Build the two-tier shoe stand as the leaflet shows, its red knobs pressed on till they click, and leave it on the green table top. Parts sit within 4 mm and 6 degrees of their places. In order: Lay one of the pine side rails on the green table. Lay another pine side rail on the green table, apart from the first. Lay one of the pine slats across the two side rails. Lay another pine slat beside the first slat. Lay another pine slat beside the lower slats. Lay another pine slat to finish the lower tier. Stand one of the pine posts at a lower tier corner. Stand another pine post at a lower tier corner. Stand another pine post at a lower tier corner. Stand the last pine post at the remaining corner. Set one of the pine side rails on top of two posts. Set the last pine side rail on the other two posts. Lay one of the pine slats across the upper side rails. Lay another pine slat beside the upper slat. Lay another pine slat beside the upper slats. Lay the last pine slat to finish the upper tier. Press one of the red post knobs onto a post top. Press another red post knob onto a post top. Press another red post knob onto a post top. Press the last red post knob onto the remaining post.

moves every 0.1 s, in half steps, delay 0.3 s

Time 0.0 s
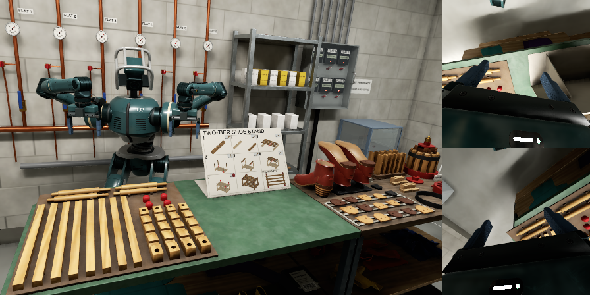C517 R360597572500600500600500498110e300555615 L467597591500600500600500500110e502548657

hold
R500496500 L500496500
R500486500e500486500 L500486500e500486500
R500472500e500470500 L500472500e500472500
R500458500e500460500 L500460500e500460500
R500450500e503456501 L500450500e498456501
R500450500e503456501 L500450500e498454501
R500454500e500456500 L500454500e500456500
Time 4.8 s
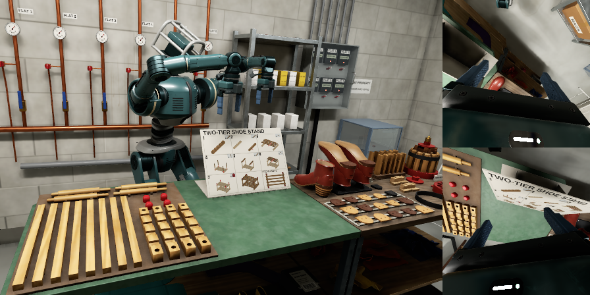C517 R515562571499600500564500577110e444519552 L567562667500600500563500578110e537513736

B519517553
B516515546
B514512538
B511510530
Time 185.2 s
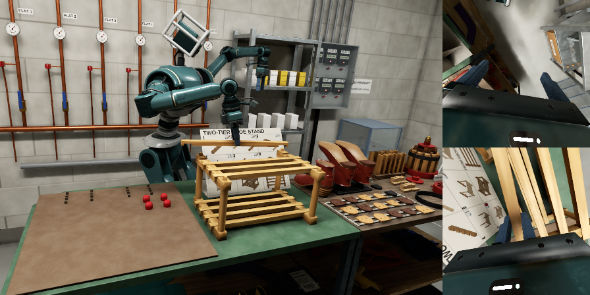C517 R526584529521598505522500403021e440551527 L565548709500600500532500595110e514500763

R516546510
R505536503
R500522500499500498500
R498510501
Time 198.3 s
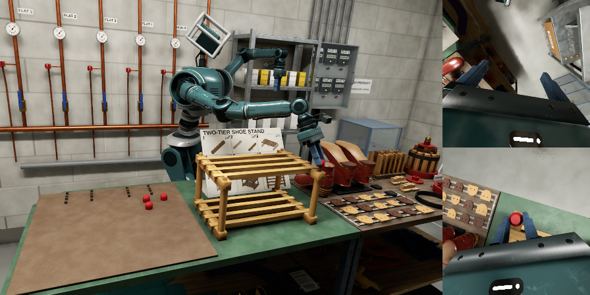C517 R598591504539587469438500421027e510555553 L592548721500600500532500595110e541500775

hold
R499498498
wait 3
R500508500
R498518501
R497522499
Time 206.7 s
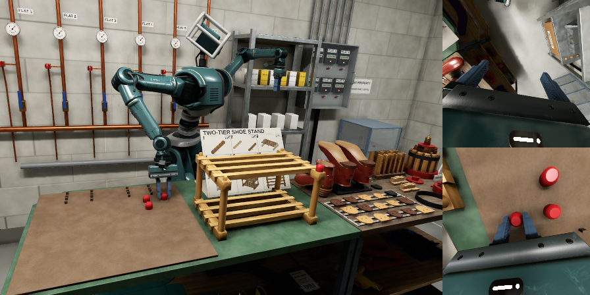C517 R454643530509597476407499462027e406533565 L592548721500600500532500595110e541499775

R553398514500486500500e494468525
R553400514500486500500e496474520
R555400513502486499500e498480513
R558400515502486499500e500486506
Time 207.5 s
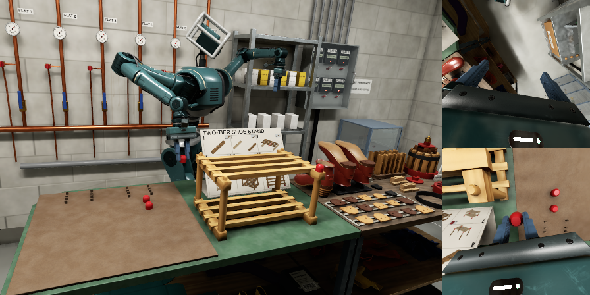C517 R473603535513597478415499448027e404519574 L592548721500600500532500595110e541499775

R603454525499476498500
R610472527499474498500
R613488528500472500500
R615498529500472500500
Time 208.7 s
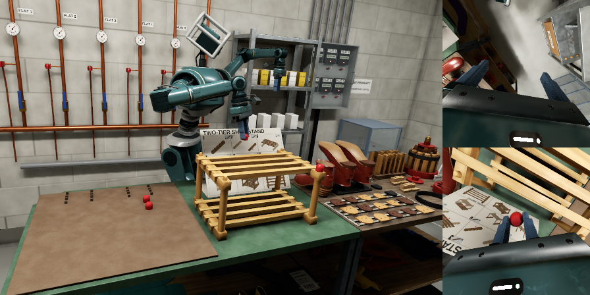C517 R536583550522597488454500411027e454550539 L592548721500600500532500595110e541499775

R609504529500474500500
R595512525499478498500
R574522520499482498500
R544530511499488498500
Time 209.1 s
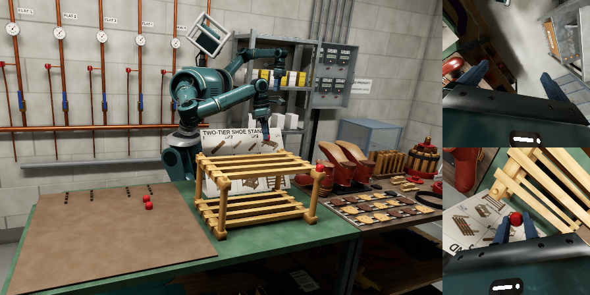C517 R557584556524597492470500405027e480560541 L592548721500600500532500595110e541499775

R520532504
R504524501
R500512500
R500504500
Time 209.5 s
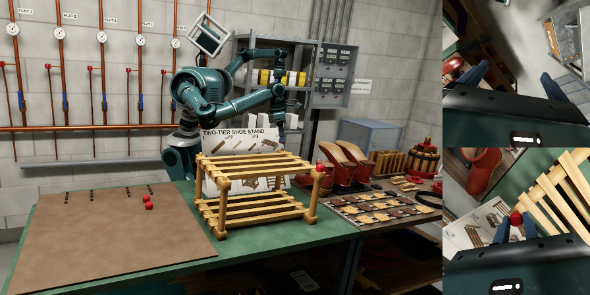C517 R575588561524597496485500401027e494562546 L592548721500600500532500595110e541499775

R500502500
hold
hold
R500508500
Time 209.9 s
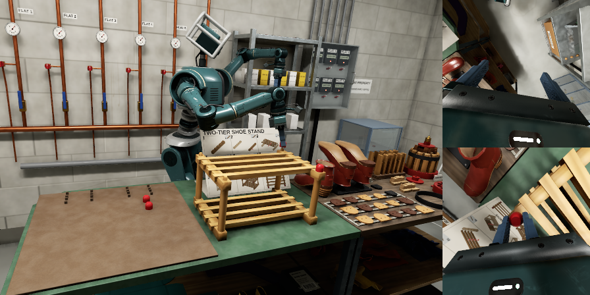C517 R576591561525597496486500401027e494563546 L592548721500600500532500595110e541499775

R500516500
R500520500
R500520500
R500520500
R500520500
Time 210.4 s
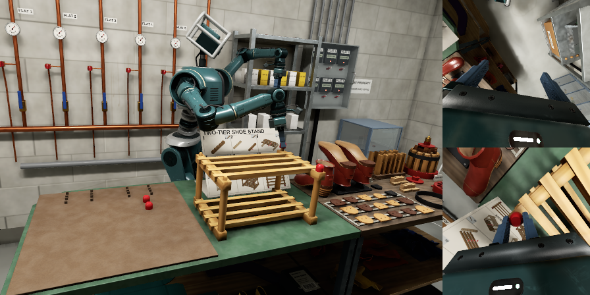C517 R576593561525597496486500401027e494564546 L592548721500600500532500595110e541499775

R498524501
R497530499
R497530499
hold
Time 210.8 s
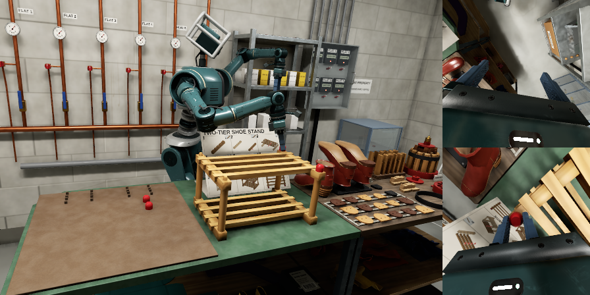C517 R576595561526597496485500401027e493565546 L592548721500600500532500595110e541499775

hold
R500510500
R500500500501498504513
R500498500
R498498501500500500500
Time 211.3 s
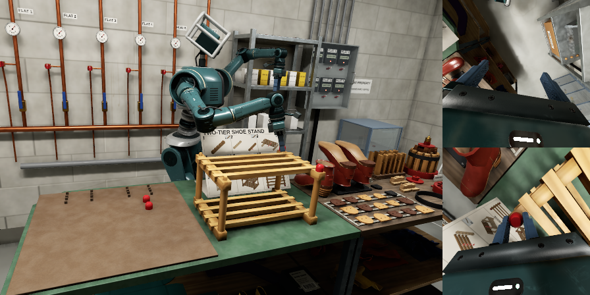C517 R576597561526596496485500401027e492566546 L592548721500600500532500595110e541499775

hold
R500494500
R500468500
R495442497500498500500
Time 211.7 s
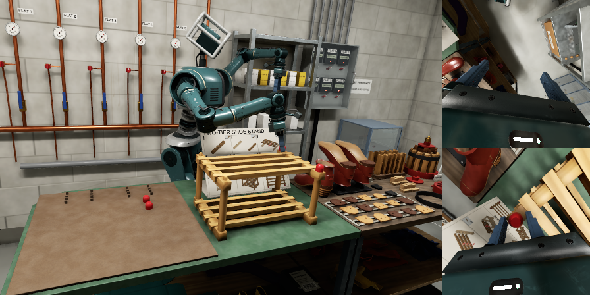C517 R576597561525597496486500401040e493566546 L592548721500600500532500595110e541499775

R465436490500492500500
R432448480500486500500
R406472472500480500500
R396492471501476502500
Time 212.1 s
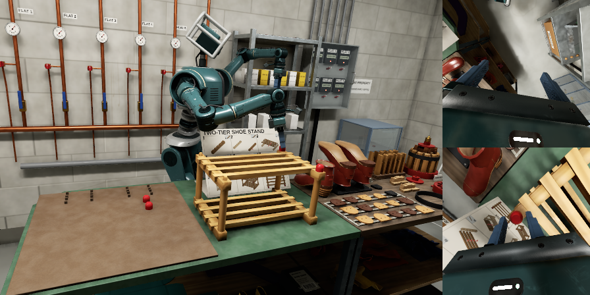C517 R575591561525597496486500401040e493563546 L592548721500600500532500595110e541499775

R392502473501476502500
R390502473500476500500
R389502471500476500500
R391500471501476502500
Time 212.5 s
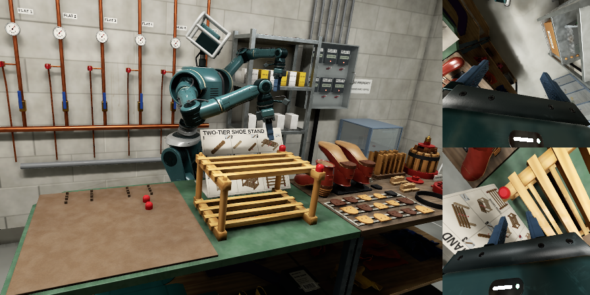C517 R558583556526597499499500400040e477559540 L592548721500600500532500595110e541499775

R391500471503476501500
R391500471502476499500e374400546
R391502469500476500500e387408559
R391502469500476500500
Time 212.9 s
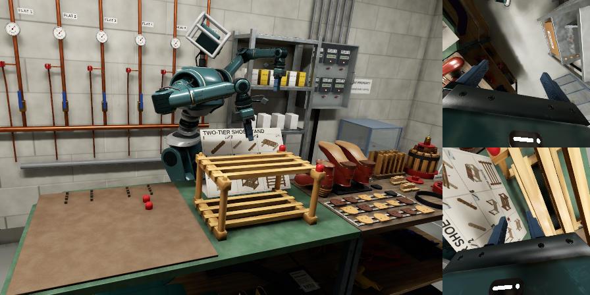C517 R535584550525597504517499401040e449547539 L592548721500600500532500595110e541499775

R391500469501476502500
R391500469501476502500
R391506469500476500500
R391514471498476501500
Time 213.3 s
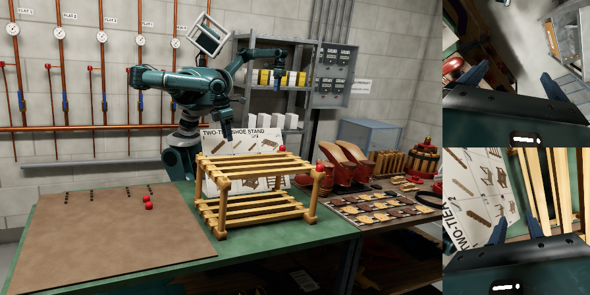C517 R513584544524597509533500406040e425527551 L592548721500600500532500595110e541499775

R394524472498476501500
R398536473501476502500e461506542
R405550473501478502500
R412564475501480502500
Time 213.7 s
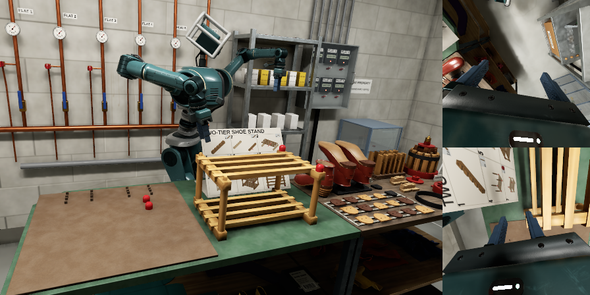C517 R490585538523597513549500413040e411520564 L592548721500600500532500595110e541499775

R418574476498482501500
R425582478498484501500
R429586482499484503500
R430586481501484502500
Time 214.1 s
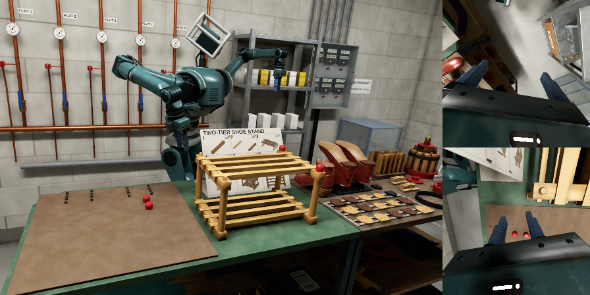C517 R470595533520597517562501421040e405522572 L592548721500600500532500595110e541500775

R432586480500484500500e497536491
R432586480498486501500
R439578482498486501500
R449566485498488501500
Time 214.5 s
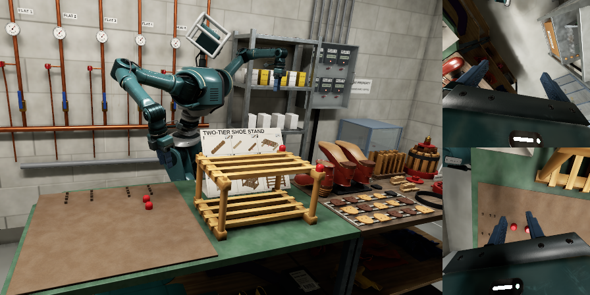C517 R454612529518597519570501429040e403526571 L592548721500600500532500595110e541500775

R463548489500492500500
R474532492501494502500
R484518495
R493508498
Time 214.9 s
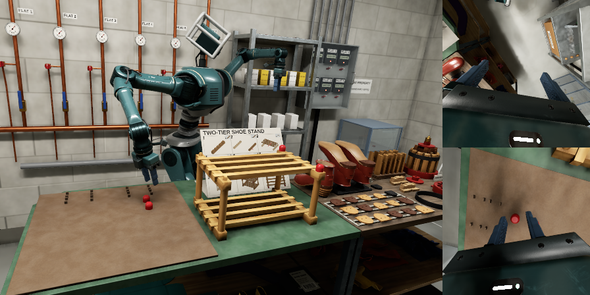C517 R441629525516597520577500436040e404533569 L592548721500600500532500595110e541500775

hold
hold
R500518500
R500536500
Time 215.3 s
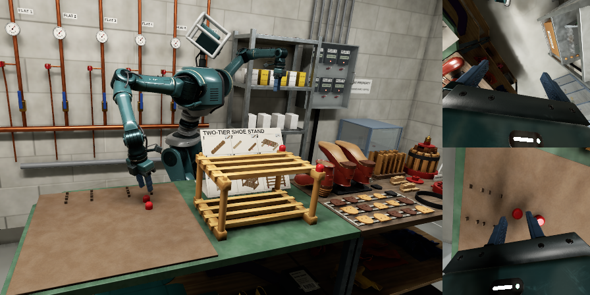C517 R437633524515597521579501438040e405535567 L592548721500600500532500595110e541500775

R500546500
R500544500
R500536500e506522492
R500528500
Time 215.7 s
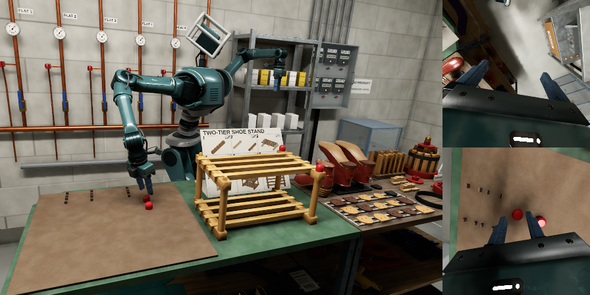C517 R437637524515597521579501438040e406537566 L592548721500600500532500595110e541500775

R500516500
hold
hold
R500498500498500501460
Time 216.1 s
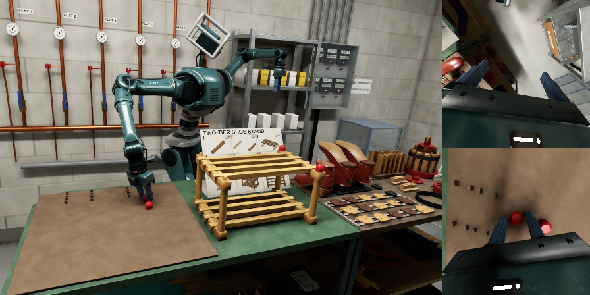C517 R437645524515597521579501438040e407541563 L592548721500600500532500595110e541500775

hold
R500500500500500500500
hold
hold
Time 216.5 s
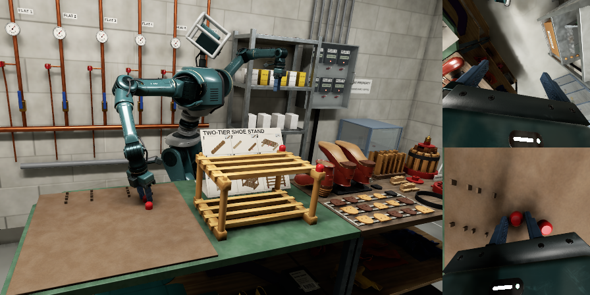C517 R438645524515597520579501438032e407542563 L592548721500600500532500595110e541500775

hold
hold
hold
R501504502
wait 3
R500474500
R504444499500502500500
R519420487500508500500
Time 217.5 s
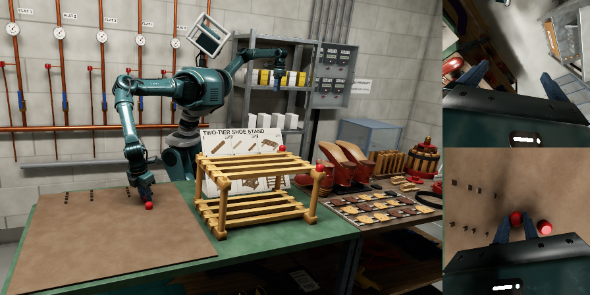C517 R438645524515597520579501438027e407541563 L592548721500600500532500595110e541500775

R538414475500514500500
R556420460502522499500
R568432452501528497500e517492482
R573436448499530498500e523500473
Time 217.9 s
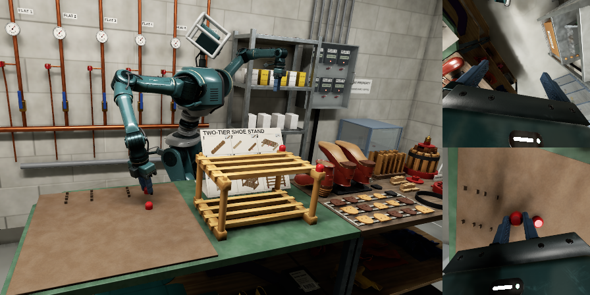C517 R440633522515597519576501436027e406536566 L592548721500600500532500595110e541500775

R573436448500528500500e527498472
R573436448500528500500e532496468
R573438448500530500500e534502468
R571436447500530500500e534504470
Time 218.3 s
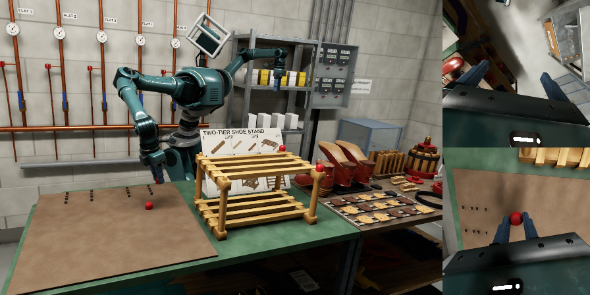C517 R454619512519597516563501422027e409533563 L592548721500600500532500595110e541500775

R571436447500530500500e539508466
R572436449500528500500e543512465
R573438448498528501500
R573438446498530501500
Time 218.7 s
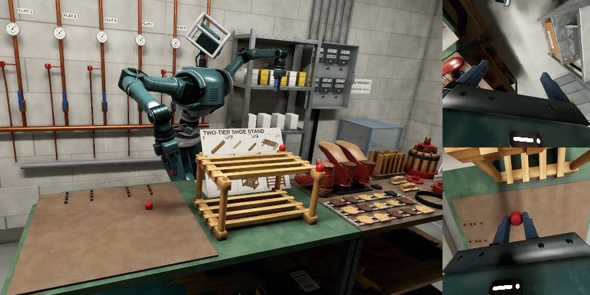C517 R469605501522597512545501411027e416533556 L592548721500600500532500595110e541500775

R575442446500530500500
R578452443499532498500
R583464439498534501500
R584476436498534501500
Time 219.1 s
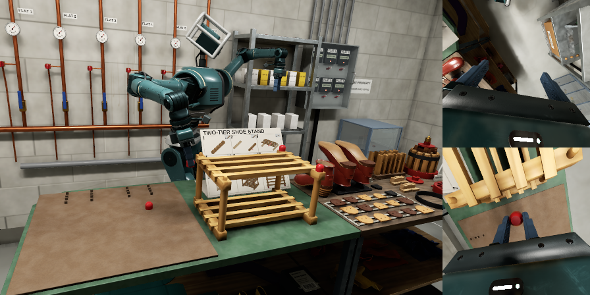C517 R484592490524597507525501403027e426536549 L592548721500600500532500595110e541500775

R585488438498534501500
R573504446498530501500
R558516458498524501500
R535524474498514501500
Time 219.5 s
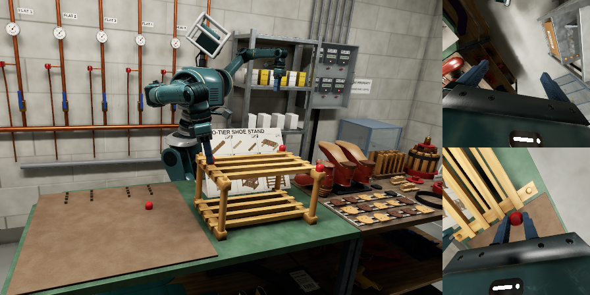C517 R501585478525597501501501400027e445543540 L592548721500600500532500595110e541500775

R515528487
R503522495
R499512498
hold
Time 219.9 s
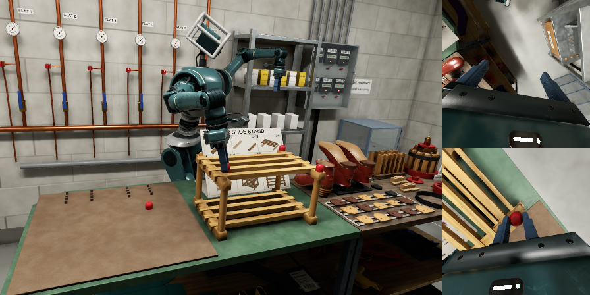C517 R512588471524597498487501401027e463547538 L592548721500600500532500595110e541500775

R500500500
hold
hold
R500508500
R498516501
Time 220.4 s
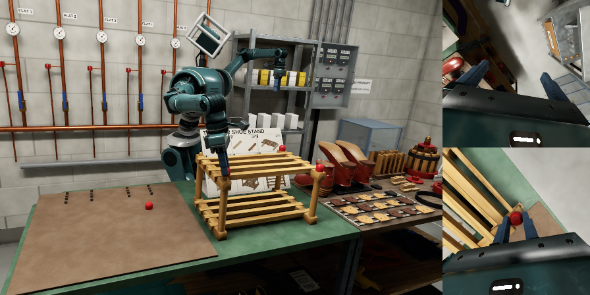C517 R512591470524597497486500401027e464548538 L592548721500600500532500595110e541500775

R498520501
R500518500499502498500
R500520500
R500520500
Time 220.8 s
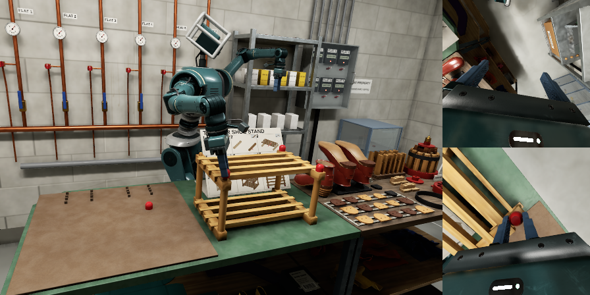C517 R512593470524597497486500401027e464548538 L592548721500600500532500595110e541500775

R499524498
R499530498
R499530498
hold
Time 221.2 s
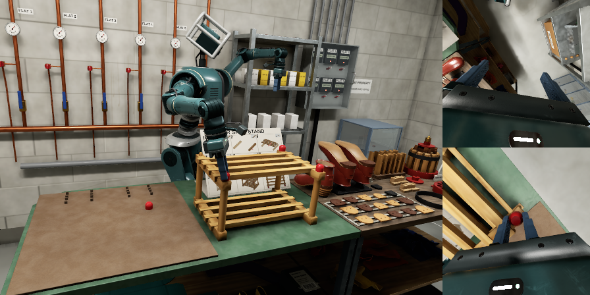C517 R512595471526597496485499401027e462549538 L592548721500600500532500595110e541499775

hold
hold
R499512498
R499502498502498506513
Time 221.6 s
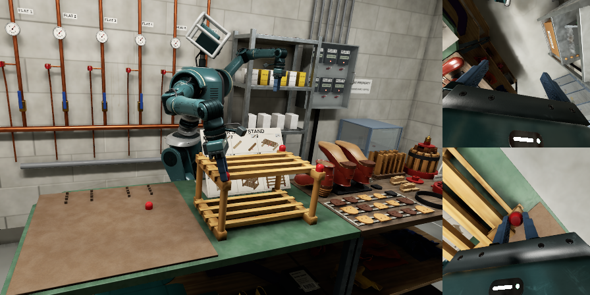C517 R512596470527596496485499401027e462549538 L592548721500600500532500595110e541500775

R500500500
R501498502
hold
R500492500
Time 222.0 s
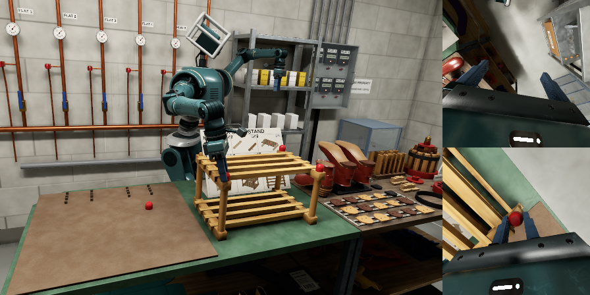C517 R512596470525597497486500401034e462549538 L592548721500600500532500595110e541500775

R500468500
R493442504500502500500
R463442521499508504500
R428462538501516508500
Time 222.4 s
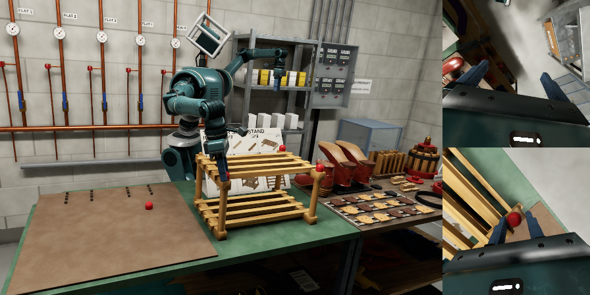C517 R512595470524597497486500401040e463549538 L592548721500600500532500595110e541500775

R407492550503520509500
R402514555503520509500
R405536557505520509500e391454540
R409550555505520509500e409462543
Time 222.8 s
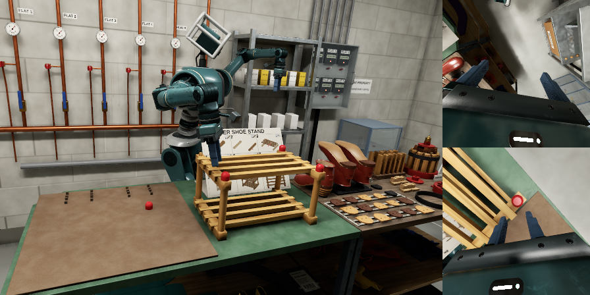C517 R502585475520598494478499402040e453546539 L592548721500600500532500595110e541500775

R416566551504520507500
R420574545504518507500
R422578545504516507500
R426578543504516507500
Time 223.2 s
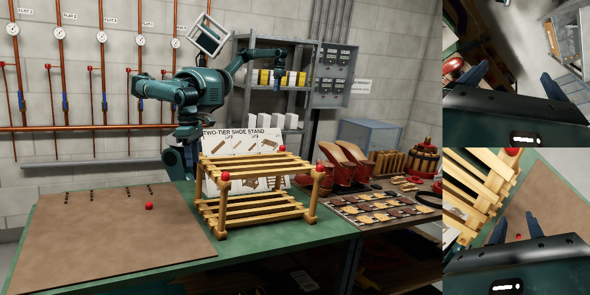C517 R485591485514599494466499406040e430537546 L592548721500600500532500595110e541500775

R426580543504516507500
R425578542504516507500
R425578542504516507500e478498518
R428576543504516507500
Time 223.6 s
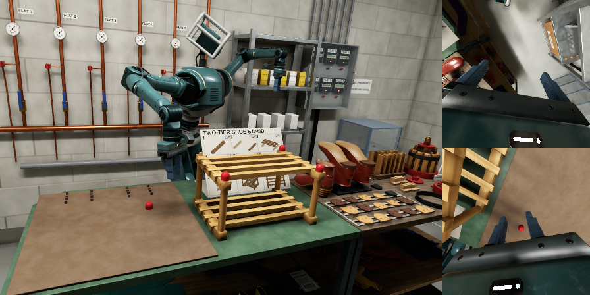C517 R467609496507600495454499411040e419531554 L592548721500600500532500595110e541500775

R435570538504514507500
R442560534504512507500
R458544525503510503500
R472530516501506502500
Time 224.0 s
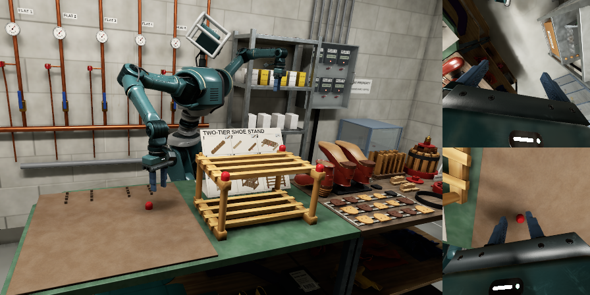C517 R452625505502600498444499417040e415530557 L592548721500600500532500595110e541499775

R486516509501504502500
R493508504
hold
R500500500
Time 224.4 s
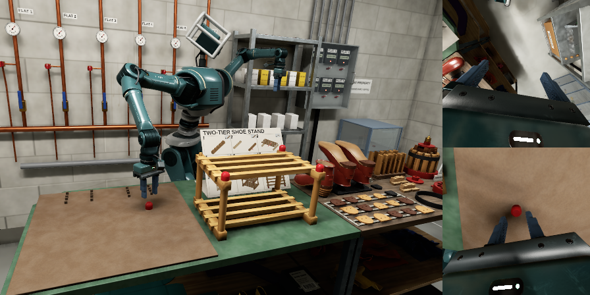C517 R443634509500600499439499421040e414529558 L592548721500600500532500595110e541499775

hold
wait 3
R500518500
R500536500
R502544499
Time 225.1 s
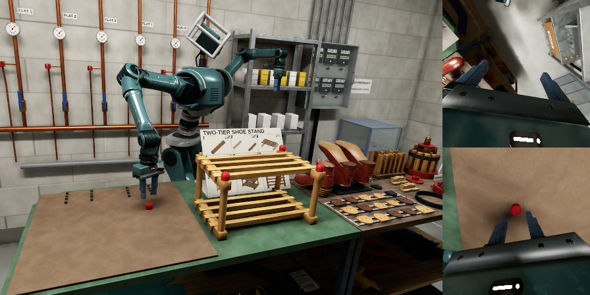C517 R443634510499600500438499421040e415529558 L592548721500600500532500595110e541499775

R500542500
R500536500
R500528500
R500516500
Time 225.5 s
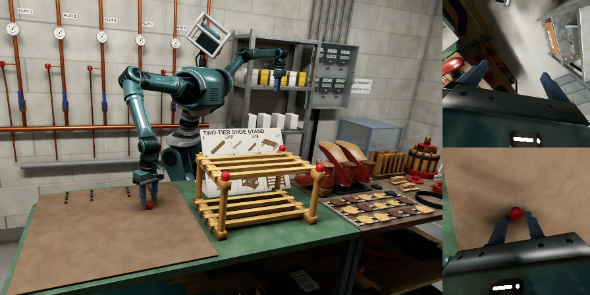C517 R443641510499600500438499421040e417532555 L592548721500600500532500595110e541499775

hold
hold
R500500500500500500460
hold
